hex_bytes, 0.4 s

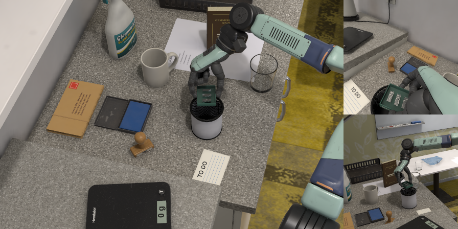R 35 1244 986, 0 90 -44, -100 0 -1, 32, tips 16 14 124, 15 76 125, 6 45 65, -10 42 57, -22 41 52. Camera 2203, -4 80 59, 100 5 0

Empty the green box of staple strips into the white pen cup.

8088047EA81B73F7DAD2F800800800800800800800800800800800800800800800
